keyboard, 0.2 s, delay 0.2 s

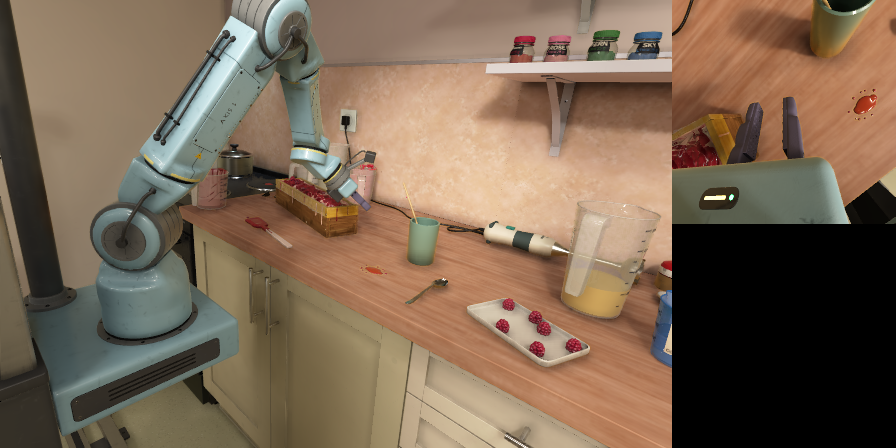R 85 241 911, 72 68 14, 19 0 -98, 25. Base. Camera 1269, 2 31 95, 100 -5 0

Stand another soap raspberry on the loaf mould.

> d23 f4 s42 e5
